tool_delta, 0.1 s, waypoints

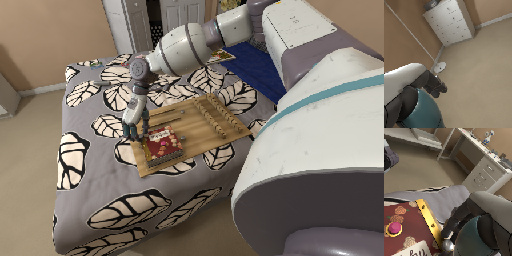R -213 525 490, 1 100 0, -48 1 -87, 25, tips 22 35 153, 33 80 154, 9 80 154. L -712 221 -62, 0 100 0, 87 0 -50, 119, tips 22 14 152, 30 -130 154, 6 -130 154. Base. Head -60 45. Camera 1296, 0 71 71, 100 0 0

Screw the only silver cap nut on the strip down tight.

R499500502501501440501t500500500m500500500 L499500502500500500500 B500499500 E501500
